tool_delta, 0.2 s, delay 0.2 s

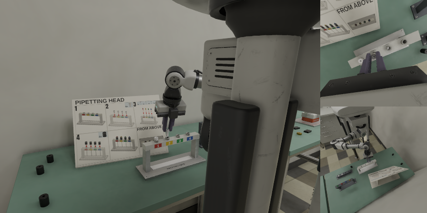R 32 273 746, -9 95 30, 96 0 29, 15. Base. Camera 449, 0 24 97, 100 -1 0

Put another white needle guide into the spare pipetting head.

R497500510500500500493
